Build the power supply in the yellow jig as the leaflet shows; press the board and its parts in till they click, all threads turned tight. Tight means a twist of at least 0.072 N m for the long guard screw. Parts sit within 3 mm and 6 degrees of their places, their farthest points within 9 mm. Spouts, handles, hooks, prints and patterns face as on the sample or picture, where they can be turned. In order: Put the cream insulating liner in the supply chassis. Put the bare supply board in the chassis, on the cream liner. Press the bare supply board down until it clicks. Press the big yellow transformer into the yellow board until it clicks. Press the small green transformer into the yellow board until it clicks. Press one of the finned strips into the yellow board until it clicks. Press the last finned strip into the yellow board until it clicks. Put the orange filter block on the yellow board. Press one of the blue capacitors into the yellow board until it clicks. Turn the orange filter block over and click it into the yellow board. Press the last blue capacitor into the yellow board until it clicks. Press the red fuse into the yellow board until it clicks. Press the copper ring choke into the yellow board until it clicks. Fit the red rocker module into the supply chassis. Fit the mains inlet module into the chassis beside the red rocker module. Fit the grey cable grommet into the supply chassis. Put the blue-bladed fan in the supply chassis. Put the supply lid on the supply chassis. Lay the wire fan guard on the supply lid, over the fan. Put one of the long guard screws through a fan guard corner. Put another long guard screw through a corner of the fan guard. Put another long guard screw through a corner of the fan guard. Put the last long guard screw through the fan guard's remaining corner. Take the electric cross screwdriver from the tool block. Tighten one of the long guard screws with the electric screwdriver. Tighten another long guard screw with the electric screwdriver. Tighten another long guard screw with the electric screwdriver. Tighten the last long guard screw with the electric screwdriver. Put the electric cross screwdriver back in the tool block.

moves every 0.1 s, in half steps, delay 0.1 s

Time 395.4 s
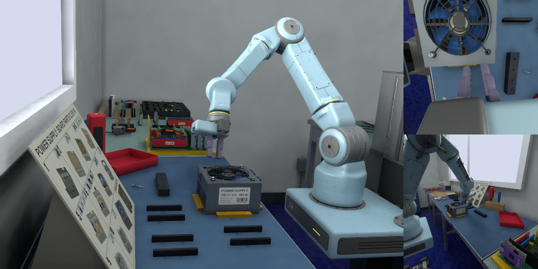C512 R512580521498587451407480469017e566490587

R436516506517470516500
R436518506517468516500
R436522506519468515500
R436524506518468514500
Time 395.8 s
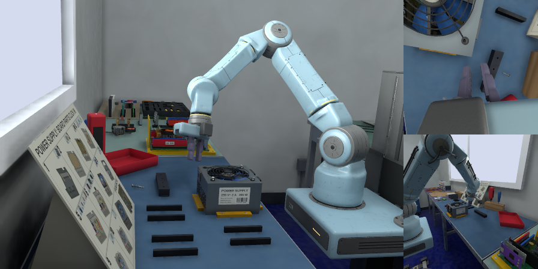C512 R496583523496593464422475443017e555494582

R436524505517468512500
R436526506519468511500
R436526506519468511500
R436524506518468509500
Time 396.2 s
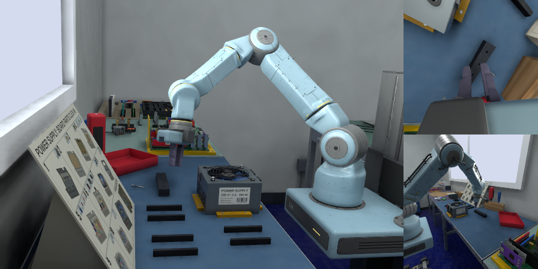C512 R482589524496597476441478423017e544500577

R436524506518468509500
R438524506519468506500
R438524506519468506500
R436526506518468505500
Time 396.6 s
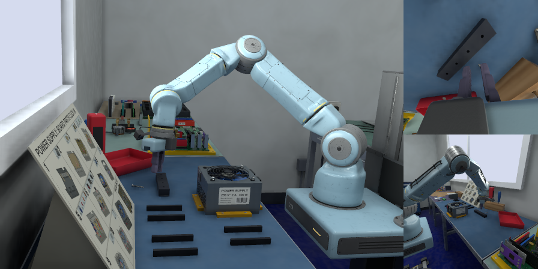C512 R469594526494599488463487408017e533507571

R441522506517470503500
R451518504514474502500
R468514502510482502500
R483506502505490502500
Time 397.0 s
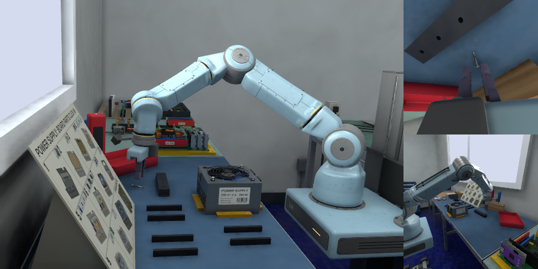C512 R456599528494600498485498401017e525515564

R494502501
hold
hold
hold
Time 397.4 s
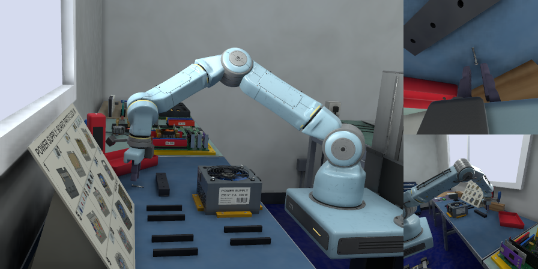C512 R454600528493600501489500401017e523516563

hold
hold
R500514496
R499526494500498500500
R500528496
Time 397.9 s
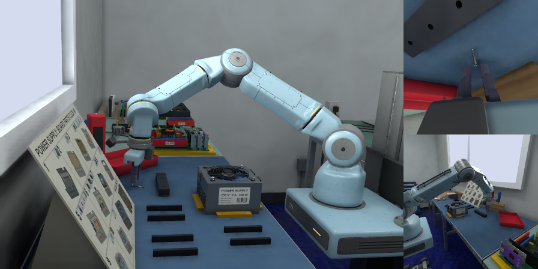C512 R454602527493600500489500401017e523517563

R501520497
R500510496
R500504496
R499500498
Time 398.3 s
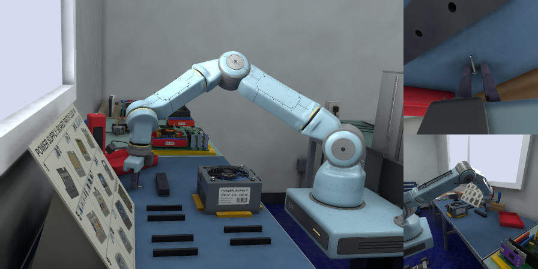C512 R454606526493600500490500400017e522519562

hold
hold
R500500500500500500491
hold
hold
